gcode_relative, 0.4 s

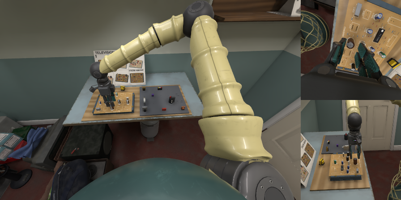R 681 -4 105, 0 0 -100, 93 -36 0, 36. Camera 124 -34 628, 63 -29 -72, -42 -91 0

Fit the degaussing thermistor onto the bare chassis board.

G91 G1 X3.4 Y-73.9 Z13.0 A0.0 B-0.1 C0.5 S32.3
